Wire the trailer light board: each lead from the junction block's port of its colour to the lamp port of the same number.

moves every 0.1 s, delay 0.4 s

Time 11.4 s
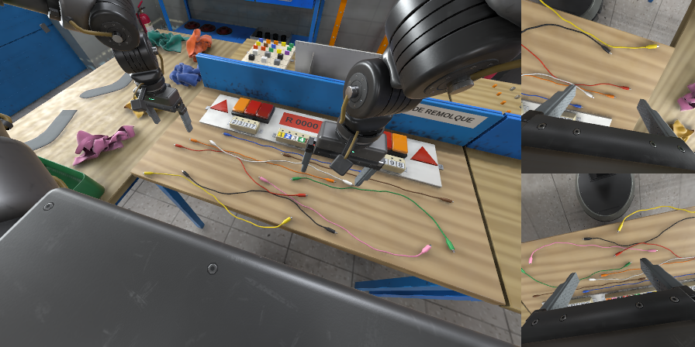C557 R539592307500600500404500529110e580480281 L427608362500600500404500529110e390506324 E517557

hold
hold
hold
hold
hold
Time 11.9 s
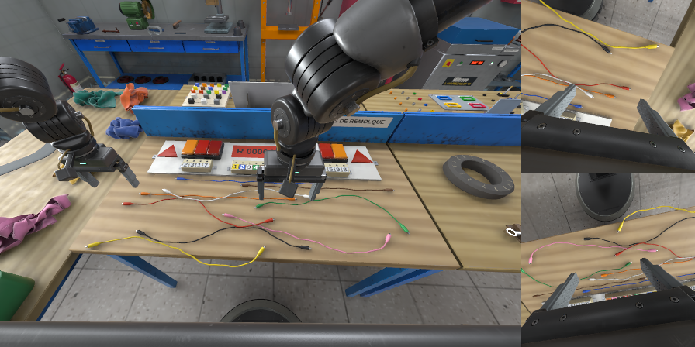C549 R516595313500600500400500501110e563483300 L393611333500600500400500500110e368508286 E500549

hold
L500499500
L497499499
L494498498501502500500
L489497497501503500500
L486496496502504500500
L482495494502504500500e491497484
L479495492502505500500e490497481
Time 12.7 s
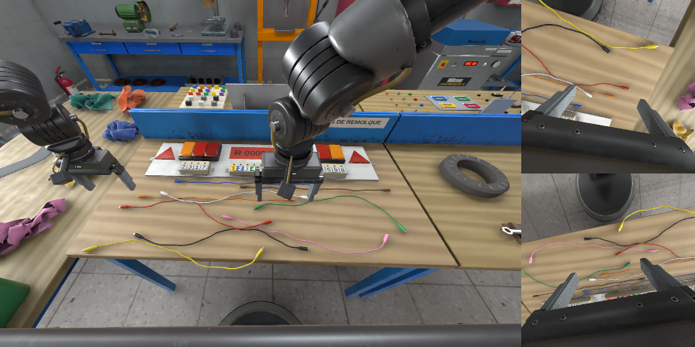C549 R515595313500600500400500500110e562483300 L391611332500600500400500500110e367508285 E500549

L476495490502507500500e488498478
L475496488503508500500e485501474
L474497487503509499500e484503472
L474499485503510499500e483506470
L474501483504512499500e483509468
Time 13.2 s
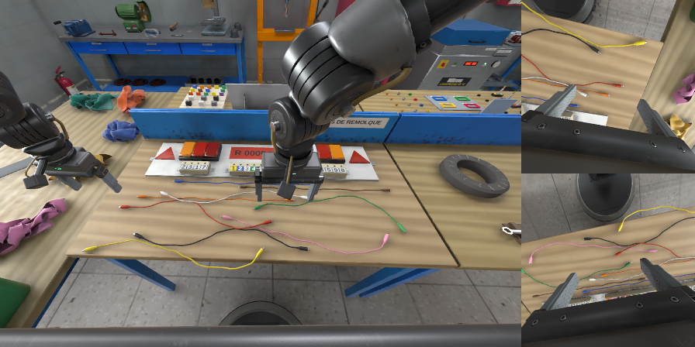C549 R515595313500600500400500500110e562483300 L382609330500600503400500508110e363508278 E500549

L476505481504513498500e482513467
L480508481504514497500e482517467
L484511481504516497500e482522468
L489515482505518496500e483525468
L494518483506520495500e485528471
